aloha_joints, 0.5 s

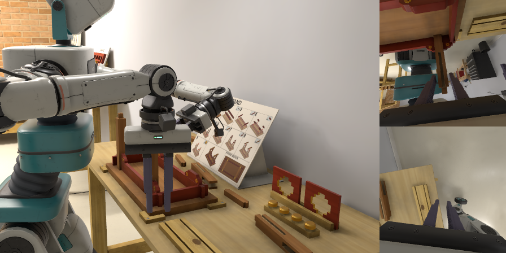R joints 74 96 -69 125 -85 94 -61, 309 -420 157, 0 0 -100, -100 0 0, 25. L joints 80 1 -87 57 -39 103 -101, 325 -78 190, -84 -28 -47, 32 -95 0, 43. Torso joints 339. Base. Camera 260 -1156 494, 15 96 -22, 99 -15 1
[1.401, 0.026, -1.524, 0.995, -0.680, 1.790, -1.755, 0.33, 1.297, 1.675, -1.197, 2.184, -1.489, 1.634, -1.058, 0.19, 0.339, 0.000, 0.000, 0.000]

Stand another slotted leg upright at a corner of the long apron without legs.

[1.453, 0.135, -1.514, 0.975, -0.705, 1.812, -1.719, 0.37, 1.297, 1.675, -1.197, 2.185, -1.489, 1.635, -1.057, 0.19, 0.339, 0.000, 0.000, 0.001]
